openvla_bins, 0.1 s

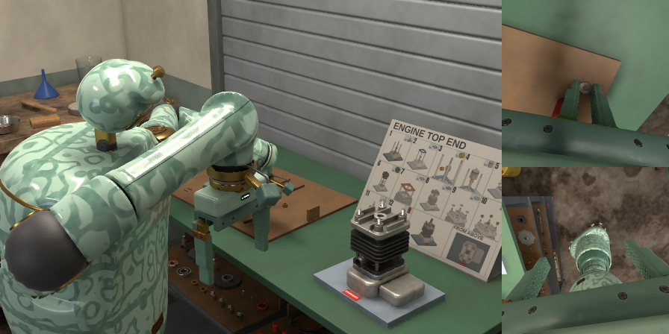R -23 134 963, 3 93 38, -65 30 -70, 110. L 29 162 1749, 3 93 38, -71 28 -64, 17. Base. Camera 833, -3 -93 -38

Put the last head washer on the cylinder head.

128 128 128 128 128 128 255 129 124 126 128 129 129 29 128 128 128
